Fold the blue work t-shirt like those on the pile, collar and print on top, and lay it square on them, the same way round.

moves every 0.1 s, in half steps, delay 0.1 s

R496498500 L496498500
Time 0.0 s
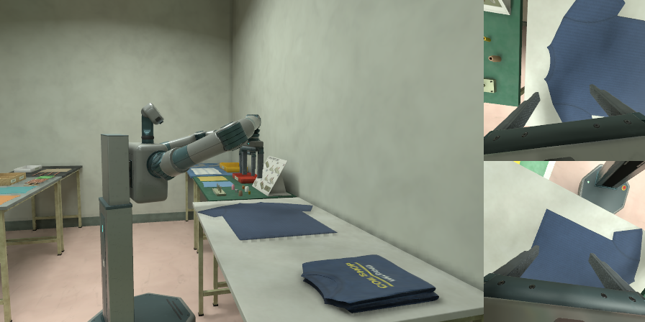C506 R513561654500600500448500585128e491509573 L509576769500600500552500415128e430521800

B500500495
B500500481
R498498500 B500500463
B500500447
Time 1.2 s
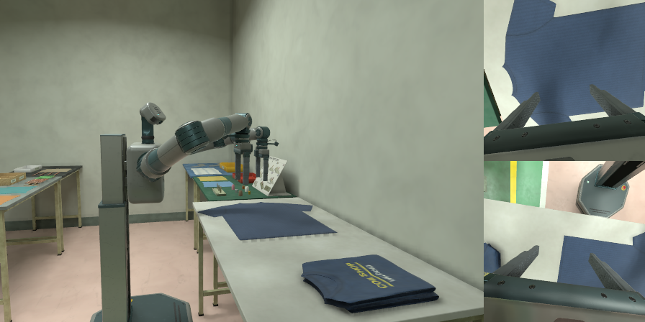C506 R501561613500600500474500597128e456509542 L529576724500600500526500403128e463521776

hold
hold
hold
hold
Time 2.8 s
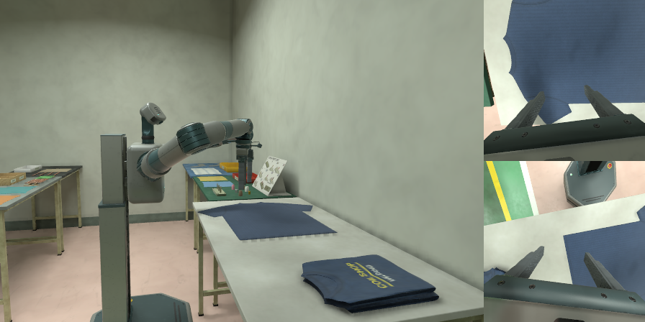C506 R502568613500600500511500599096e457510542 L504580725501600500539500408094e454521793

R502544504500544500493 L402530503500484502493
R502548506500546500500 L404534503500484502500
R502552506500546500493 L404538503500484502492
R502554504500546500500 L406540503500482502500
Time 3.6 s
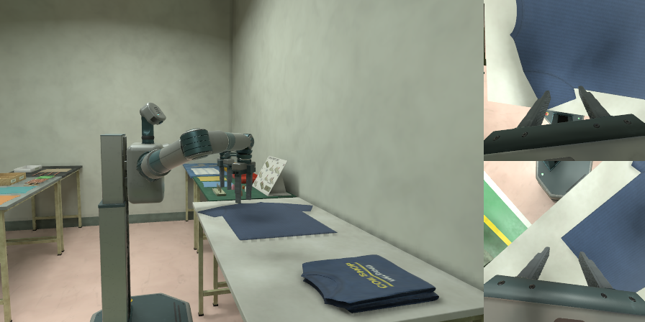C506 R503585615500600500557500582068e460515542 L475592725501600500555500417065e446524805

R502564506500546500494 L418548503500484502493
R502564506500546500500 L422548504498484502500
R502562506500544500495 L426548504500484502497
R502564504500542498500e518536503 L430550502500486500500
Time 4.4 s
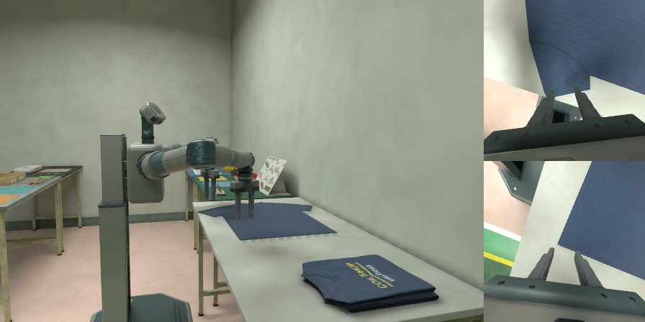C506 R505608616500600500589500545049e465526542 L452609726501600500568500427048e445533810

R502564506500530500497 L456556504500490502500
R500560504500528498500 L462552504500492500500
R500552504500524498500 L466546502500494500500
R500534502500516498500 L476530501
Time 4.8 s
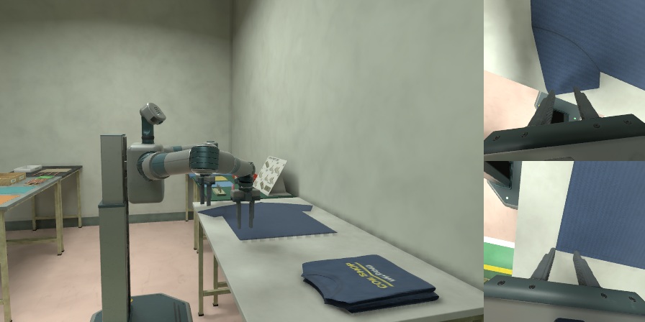C506 R505618617500600499596500530046e468530544 L446618726500600500572500430048e445540810

R498518502 L486516501500496500497
L494504502500498500497
hold
hold
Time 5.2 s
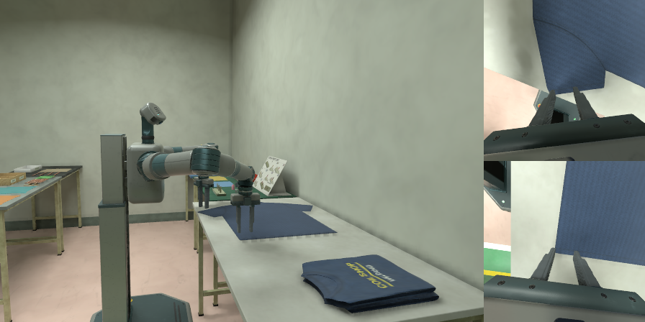C506 R505620617500600500597500526046e468531544 L444620726500600500573500432045e445542810

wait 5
R496494502 L496498502
hold
hold
hold
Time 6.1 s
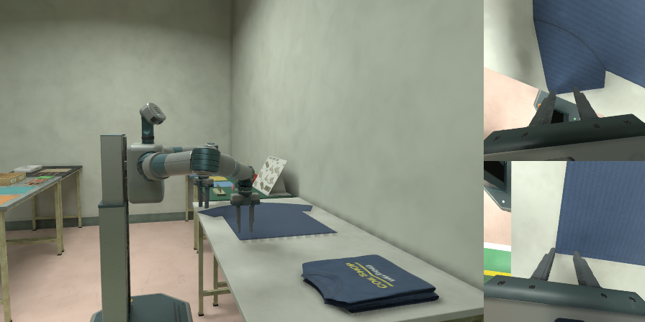C506 R505620617500600500596500526046e468531544 L444620726500600500573500432045e445541810

hold
R498502502 L498504500
R500508502 L498508500
R500512502 L498514500
R500516500 L498516500
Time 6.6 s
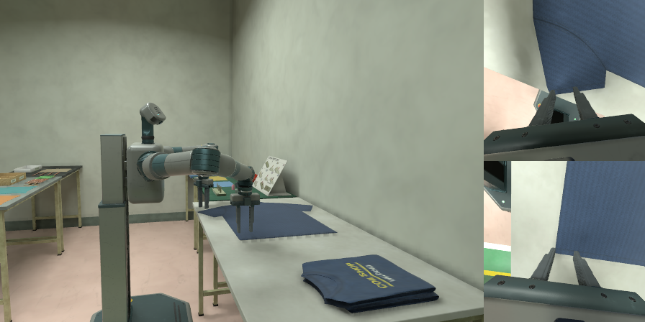C506 R505621617500600500597500526046e468531544 L444621726500600500573500432045e445542810

R500518500 L498518500
R500520500 L498520500
R500520502 L500522500
R500520502e506524500 L500522500
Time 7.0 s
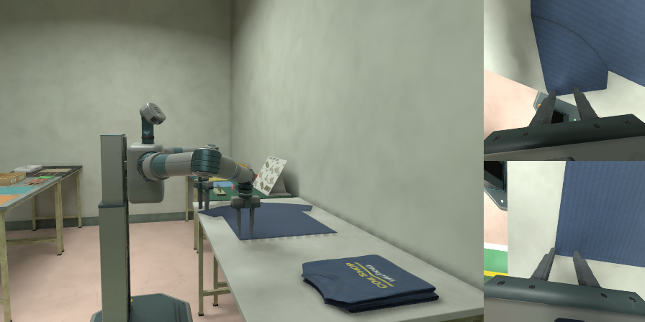C506 R506624617500600500596500526046e469532544 L444624726500600500573500432045e446544810

R500520502e506524500 L500522500
R500520500e506518502 L498520500
R500518500 L498518500
R500514500 L498514500
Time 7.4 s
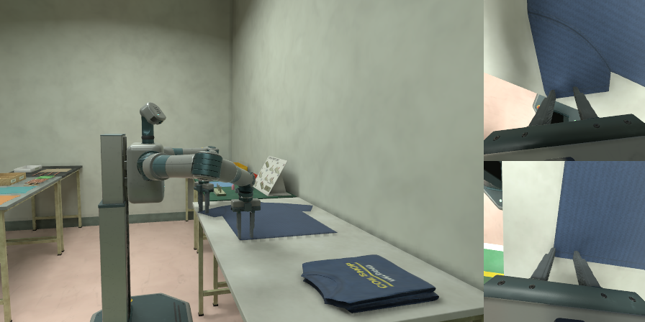C506 R506628617500600500596500526046e469535544 L444628726500600500573500432045e446548809

hold
hold
hold
hold
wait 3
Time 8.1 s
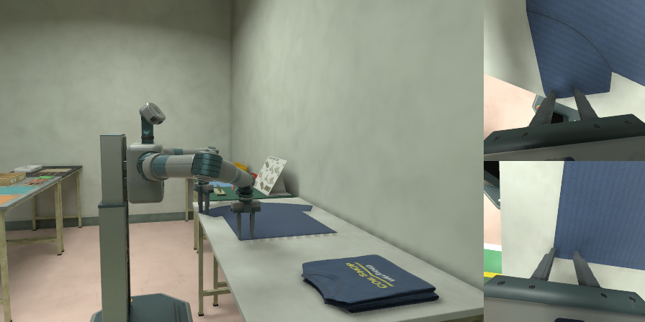C506 R506628617501600500596500526046e470535544 L444628726500600500573500432045e446549809

hold
R500504502500500502493 L498504502500500500495
R502504502500500502490 L498504502500500500490
R502504502
R502504502500500500495 L498504500500500500496
R504504502
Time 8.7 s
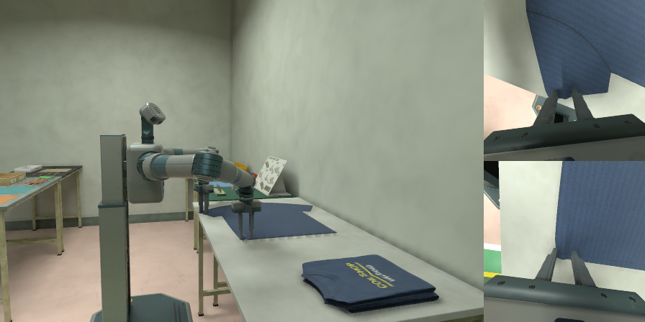C506 R506628617500600500597500526036e470535545 L444628726500600500573500431035e446549810

R502502502500500500496 L498504500500500500494
R504502502
R502502502500500502495 L498504502500500500496
R504502502
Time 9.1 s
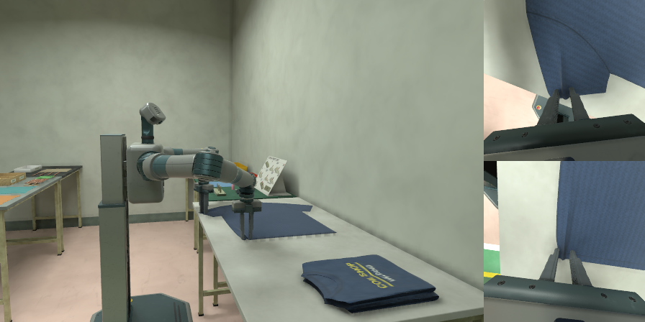C506 R507628617501600500597500526022e470535545 L444628726500600500573500431022e446549810

R504502502500500500496 L498504502500500500494
hold
R504502502500500500495 L498504502500500500496
R504502502
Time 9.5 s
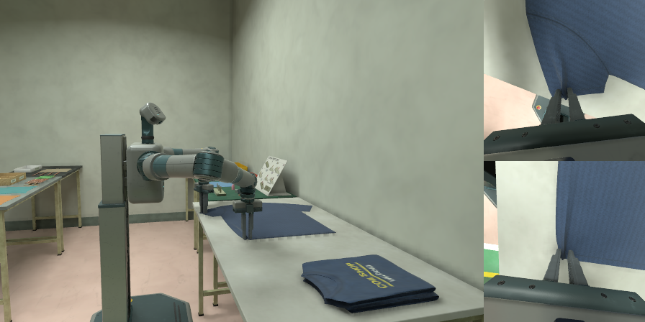C506 R508628617500600500597500526018e471535545 L444628726500600500573500431017e446549810

R504502502500500500496 L498504502500500500496
R504502502
R504502502500502500497 L498504502500500500497
R504502502
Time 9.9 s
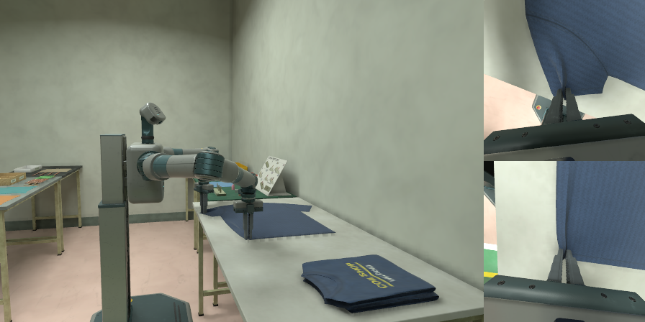C506 R509628618500600500596500526005e471535546 L444628726500600500573500431005e446549810

R504502502
R504502502
R504502502
R502502502500500500490
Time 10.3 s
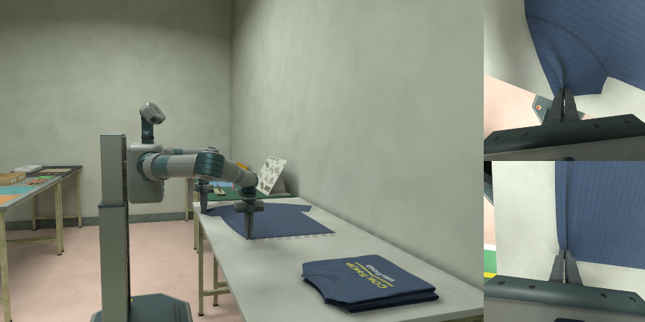C506 R510628618500600500597500525005e472535546 L444628726500600500573500431005e446549810

hold
hold
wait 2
R500498500e504502504 L500490502502502500500e502486498
R500492500500500502500e504496504 L504478504502504500500e500474500
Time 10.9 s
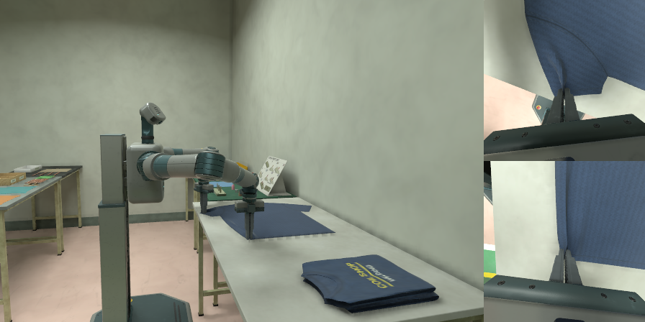C506 R510628618500600500597500525004e472535547 L444628726500600500573500431005e445549810

R500486500500500504500 L508466504500506500500e496464504
R500482500 L510456505500506500500
R500478502498500504500 L514450507500506498500
R500476502498498504500 L518448507500508500500
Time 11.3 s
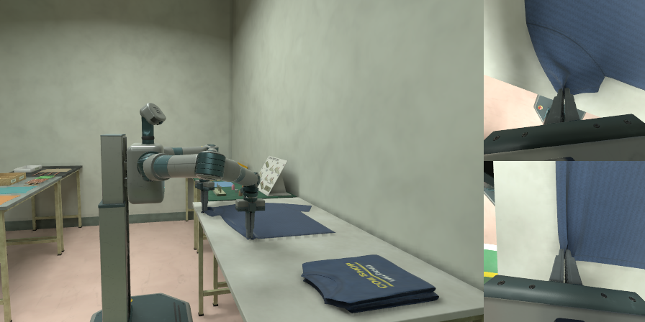C506 R511627618498600500597502525004e472535547 L446624726500600500571500429005e445544810

R502478502498498506500 L522446509500508500500
R502478502500500506500 L526444509500510500500
R504478502498500506500 L528444510500510500500
R504476502498500506500 L532442510500512500500
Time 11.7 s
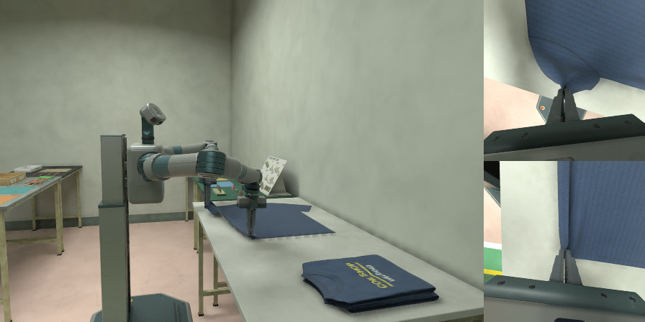C506 R511624618495600499596505526004e473534548 L450615728500600500567500426005e444537811

R506476502498500508500 L538440510500514500500
R506476502497500512500 L543436512500518500500
R510478505495500514500 L549434515500520500500
R510478505495500514500e526484531 L555434517500524500500
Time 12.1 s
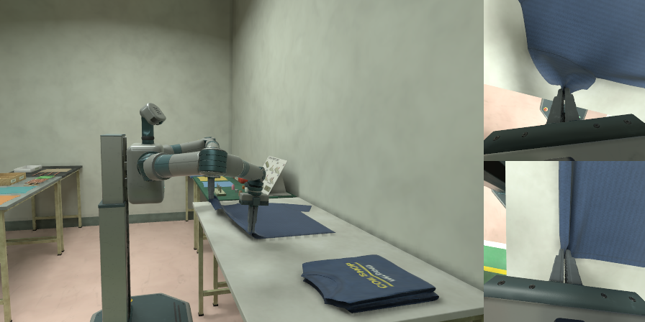C506 R512620618491600498596510526004e474532550 L456606729500600500561500421005e442531812

R512480505495500514500e528482536 L561436519500524500500
R514480505495500514500 L567440522500526500500
R516482505495500516500 L573448520500526500500
R518482507495500518500 L579456522500526502500
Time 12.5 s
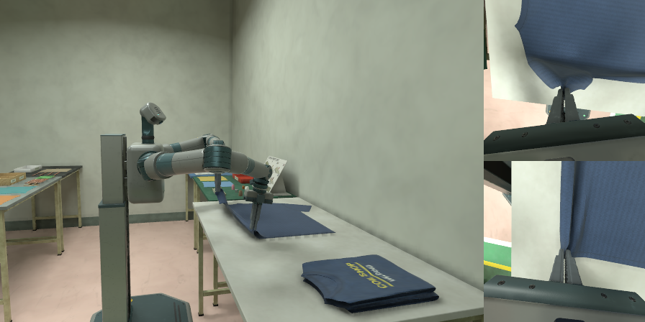C506 R515617619482598495595519525004e479529556 L468595732499600500548500412005e440526813

R520482507495500522500 L583464523498528502500
R522484507493500522500 L589468525498528504500
R524486507493500522500 L591474527498528504500
R524488509493500522500 L593482527498528506500e526502473
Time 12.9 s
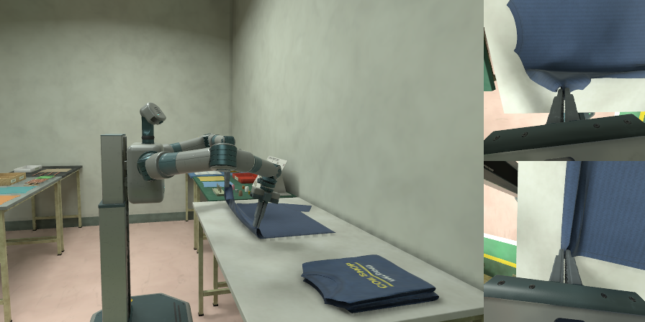C506 R519614620470595492592531524004e484528563 L482589736497600499534500406005e442526811

R524492507493500524500 L593492527498528506500
R524496507493500524500 L593504527500528506500
R524500507493500524500 L591516525500528506500
R522502509493500522500 L589524525500530508500
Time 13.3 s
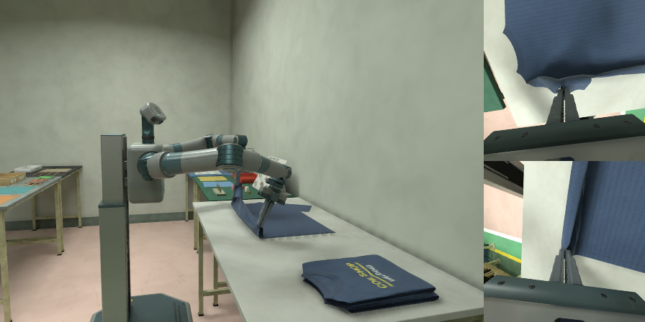C506 R522614621460591489588542523004e489529570 L495589740493600498521500402005e445526807

R522504507495500522500 L585530523500528508500
R520504507495500520500 L579536522500528508500
R520506507495500520500 L571540520500526506500
R518508507493498520500 L565546520500526506500
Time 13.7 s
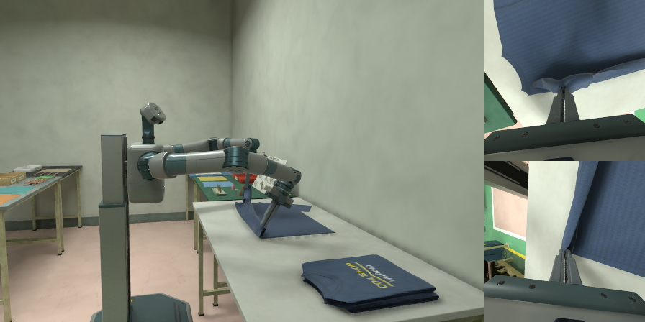C506 R527615622448584486581554521004e495534582 L510595744486599499504500400005e453532798

R516508507493498520500 L561550517502524504500
R514510507495498518500 L555554517502524506500
R512510505495500518500 L549554515502522504500
R510510503495500518500 L543552512502522506500
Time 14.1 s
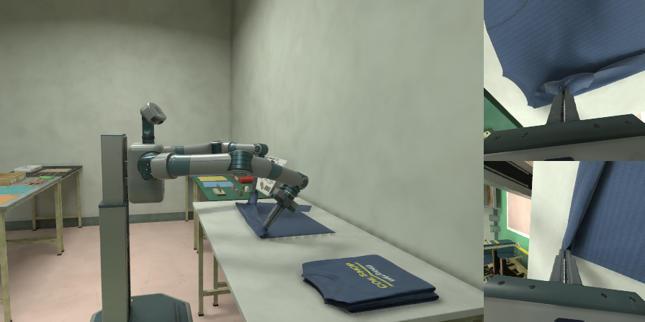C506 R529616623440579484576562520004e499538590 L519602746483599501492500400005e458536793

R508510502495500516500 L537550512502518504500e529528450
R508508504495500514500 L534546510502516504500e527526449
R506508504495500512500e514532567 L530542510502514504500e525522449
R504508504495500512500e514530569 L526540507502512504500
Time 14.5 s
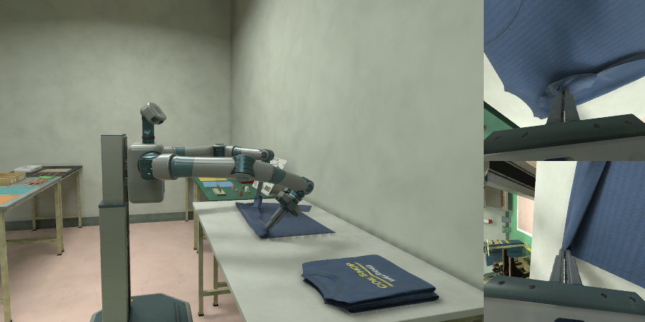C506 R532619623433572482570569518004e502544601 L526611748479598504481500402005e463542783

R502508504495498512500e512522573 L522536507502510504500
R502508502497498510500e512518575 L520534507502510504500
R502506502497500510500e508516581 L516532507502510502500
R502502502498500508500e508516581 L514530507502510502500
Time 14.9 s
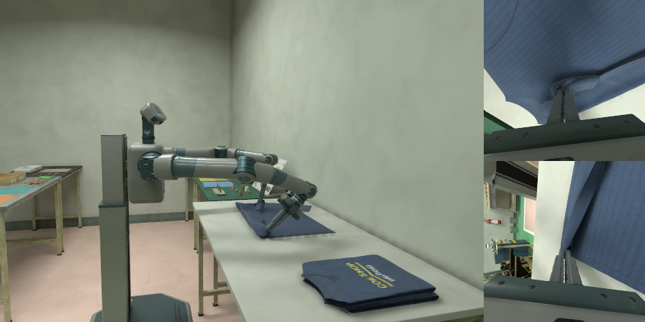C506 R532620624429568481566573518004e503546608 L529616749477597505477500403005e465544778

R500502502e504516568 L510526505502508502500e512518471
R498500502498498504500e503516550 L508522504502508502500e510524462
Re502516532 L504516502e508520470
Le507514478
